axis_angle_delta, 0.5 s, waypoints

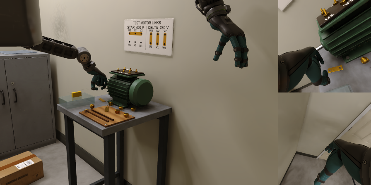R 629 -67 286, 3 3 -100, -7 -100 -3, 96, tips 15 -12 123, 21 106 124, 4 106 125, -13 107 122. L 422 614 44, -7 -1 -100, -93 -37 6, 13, tips 17 -27 105, 18 -66 106, 6 -43 73, -10 -40 65. Base. Camera 31 -580 370, 46 85 -26, 88 -47 2

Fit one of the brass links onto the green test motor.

right position: 0.0 0.0 0.0
left position: 0.7 -0.2 -2.0; rotation: 0.02 -0.22 -0.98 18.2; gripper: 1.6; thumb: 0.0 0.2 0.1; index: -0.1 -0.2 0.1; middle: 0.0 0.0 0.2; ring: 0.0 0.0 0.1
base: 0.0 0.0 0.0
